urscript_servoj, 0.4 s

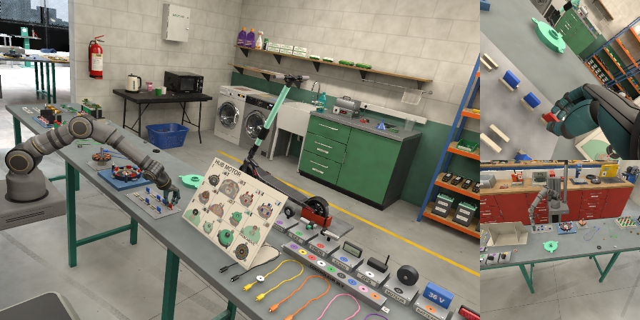R joints 34 48 -11 75 53 39 -78, 535 -313 35, -1 0 -100, 100 2 -1, 13, tips 13 27 105, 20 52 105, 5 53 106. Torso joints 554. Base. Camera -276 -1400 773, 70 62 -34, 69 -70 15
servoj([0.5969, 0.8441, -0.1902, 1.3145, 0.9325, 0.6891, -1.3585])
rq_move(214)
set_thumb([0.013, 0.027, 0.105])
set_index([0.020, 0.052, 0.105])
set_middle([0.005, 0.053, 0.106])
set_torso([0.554])
set_base([0.000, 0.000, 0.0000])

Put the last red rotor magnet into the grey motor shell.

servoj([0.6009, 0.8506, -0.1839, 1.3181, 0.9384, 0.6781, -1.3690])
rq_move(221)
set_thumb([0.013, 0.029, 0.105])
set_index([0.020, 0.051, 0.105])
set_middle([0.006, 0.051, 0.106])
set_base([0.000, 0.000, 0.0001])
